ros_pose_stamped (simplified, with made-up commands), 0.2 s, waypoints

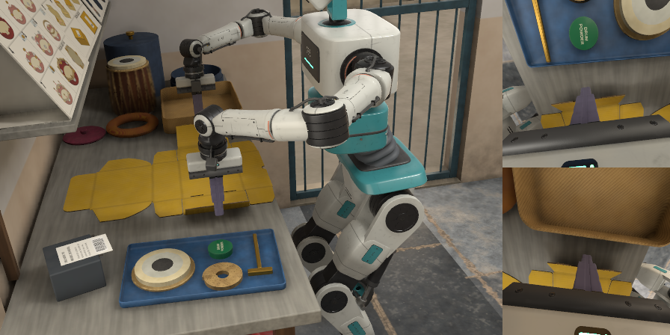R 458 -321 51, 0 12 -99, -100 -1 0, 0. L 450 257 52, 0 -12 -99, 100 2 0, 0. Base. Camera 503 1495 803, -10 -88 -46, -99 15 -6
right_pose: {position: {x: 0.4579, y: -0.3214, z: 0.0511}, orientation: {x: -0.709, y: 0.703, z: 0.042, w: 0.041}}
right_gripper: {position: 0.0000}
left_pose: {position: {x: 0.4500, y: 0.2566, z: 0.0516}, orientation: {x: 0.700, y: 0.711, z: -0.041, w: 0.044}}
left_gripper: {position: 0.0000}
base: {forward: 0.0000, left: 0.0000, turn_left: 0.000}

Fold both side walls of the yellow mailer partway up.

right_pose: {position: {x: 0.4567, y: -0.2972, z: 0.0706}, orientation: {x: -0.706, y: 0.697, z: 0.091, w: 0.086}}
left_pose: {position: {x: 0.4498, y: 0.2337, z: 0.0724}, orientation: {x: 0.697, y: 0.706, z: -0.089, w: 0.090}}
base: {forward: 0.0001, left: 0.0000, turn_left: 0.000}
